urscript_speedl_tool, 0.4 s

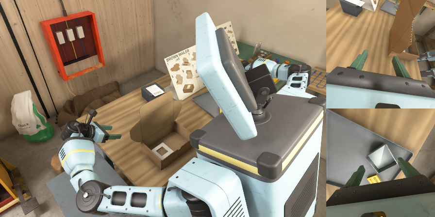R 447 847 1140, -1 100 0, 94 1 -34, 95. L -243 747 730, 63 57 53, 67 -4 -74, 70. Base. Camera 1760, -1 64 77, 100 1 0

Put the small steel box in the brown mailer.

speedl(in_tool([0.000, -0.003, 0.015, -0.01, -0.01, -0.64]), a=5) # right
rq_move(35) # right
speedl(in_tool([0.000, 0.000, 0.000, 0.00, 0.00, 0.00]), a=5) # left
rq_move(93) # left
set_base([0.000, 0.000, 0.000])
